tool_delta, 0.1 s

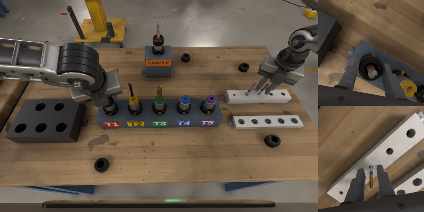R 391 456 369, 0 100 0, 87 0 -49, 23. L -163 391 279, -10 94 32, 95 0 32, 41. Base. Head 0 57. Camera 517, 0 84 54, 100 0 0

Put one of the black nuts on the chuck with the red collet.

R500500500 L499500504500500500490 B500500500 E500500
